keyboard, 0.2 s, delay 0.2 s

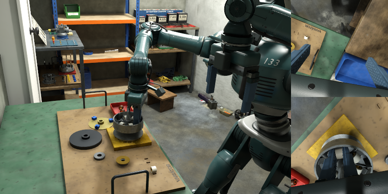R -13 503 914, 0 100 0, -21 0 -98, 14. L 207 274 628, -1 100 -1, 48 0 -88, 110. Base. Camera 599, 1 41 91, 100 -4 0

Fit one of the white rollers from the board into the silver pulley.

R> z15
